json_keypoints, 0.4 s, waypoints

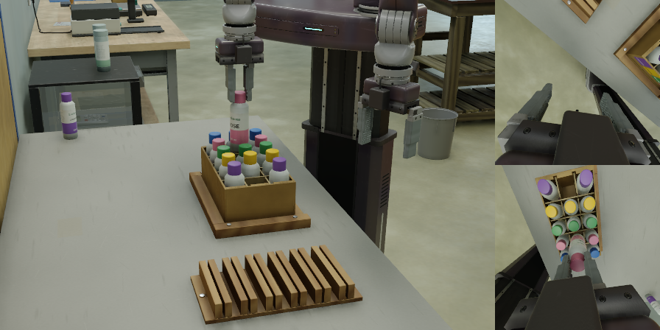R 284 -26 236, 1 1 -100, 80 -60 0, 27. L 264 320 196, 1 0 -100, -15 -99 0, 94. Base. Camera 1350 852 625, -72 -58 -37, -63 78 0
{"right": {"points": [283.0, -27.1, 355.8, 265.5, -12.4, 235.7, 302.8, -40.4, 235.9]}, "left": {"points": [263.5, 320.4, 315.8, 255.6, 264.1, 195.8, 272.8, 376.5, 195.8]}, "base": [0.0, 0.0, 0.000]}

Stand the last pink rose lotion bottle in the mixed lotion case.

{"right": {"points": [283.4, -28.9, 313.1, 275.1, -22.1, 193.2, 291.1, -34.1, 193.1]}, "left": {"points": [263.6, 320.3, 315.8, 255.7, 264.2, 195.7, 272.9, 376.6, 195.9]}, "base": [0.0, 0.3, 0.000]}
